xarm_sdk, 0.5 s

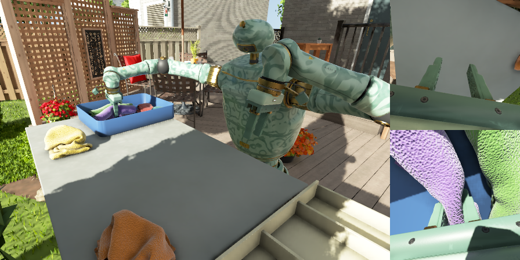R 584 -566 833, -1 -18 -98, 1 -98 18, 22. L 482 269 977, 17 -13 -98, 98 10 16, 45. Base. Camera 975 620 1232, -58 -72 -39, -78 62 1
right.set_servo_cartesian([584.5, -566.0, 832.6, 169.9, 0.6, 0.3])
right.set_gripper_position(170)
left.set_servo_cartesian([482.4, 269.4, 976.9, 170.7, 8.6, 94.6])
left.set_gripper_position(347)
base.move(0.0, 0.0, 0.0)

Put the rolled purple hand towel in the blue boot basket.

right.set_servo_cartesian([581.3, -560.4, 822.3, 169.9, 0.7, 0.3])
right.set_gripper_position(155)
left.set_servo_cartesian([482.4, 269.5, 976.8, 170.7, 8.6, 94.6])
base.move(0.0, -0.1, 0.0)
